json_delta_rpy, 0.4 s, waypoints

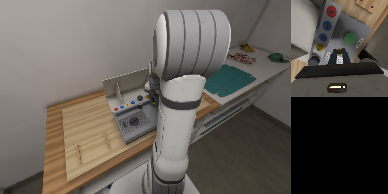R 406 -175 152, 1 -1 -100, -87 -50 0, 17. Base. Camera -4 110 660, 64 -35 -69, -48 -88 0

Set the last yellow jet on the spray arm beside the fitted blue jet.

{"arm": {"position": {"x": 23.0, "y": 99.8, "z": 22.0}, "rotation": {"roll": 0.5, "pitch": 0.0, "yaw": 0.0}, "grip": 0.07}}
